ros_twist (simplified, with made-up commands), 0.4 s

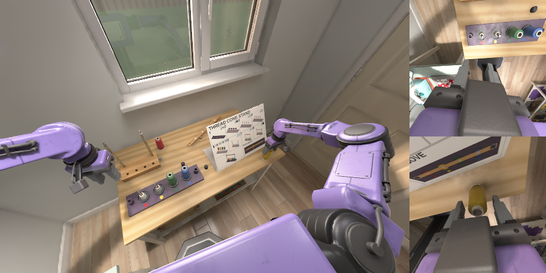R 467 -564 78, 0 0 -100, 7 -100 0, 66. L 421 227 330, 0 0 -100, -9 -100 0, 40. Base. Camera 125 -25 782, 62 -20 -76, -31 -95 0

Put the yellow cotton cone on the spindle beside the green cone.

right_twist: {linear: {x: 0.000, y: 0.000, z: -0.001}, angular: {x: 0.00, y: 0.00, z: 0.00}}
right_gripper: {position: 0.066}
left_twist: {linear: {x: 0.000, y: 0.000, z: 0.000}, angular: {x: 0.00, y: 0.00, z: 0.00}}
left_gripper: {position: 0.040}
cmd_vel: {linear: {x: 0.000, y: 0.000}, angular: {z: 0.000}}
